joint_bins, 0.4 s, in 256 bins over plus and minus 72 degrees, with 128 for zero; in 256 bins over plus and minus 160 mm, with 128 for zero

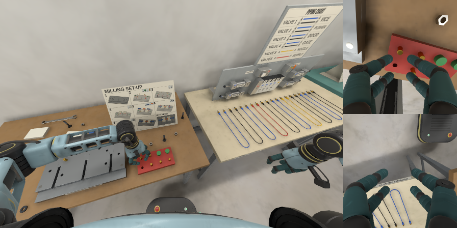R joints 109 120 -119 129 75 -86 -78, 269 -451 162, 0 0 -100, 0 100 0, 40, tips 19 -28 131, 19 28 131, -19 28 131, -19 -28 131. L joints 53 53 -83 119 -112 80 6, 336 158 72, -12 -7 -99, 51 -86 0, 24, tips 19 20 131, 19 -20 131, -19 -19 131, -19 20 131. Torso joints 822. Base. Head 0 50. Camera 129 -1 669, 65 0 -76, 0 -100 0

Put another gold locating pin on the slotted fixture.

128 128 128 128 128 128 128 91 128 128 128 128 128 128 128 128 128 128 128 128 125 125 126 123 124 124 127 56 128 128 128 128 128 128 128 128 128 128 128 128 128 128 128 128 128 128
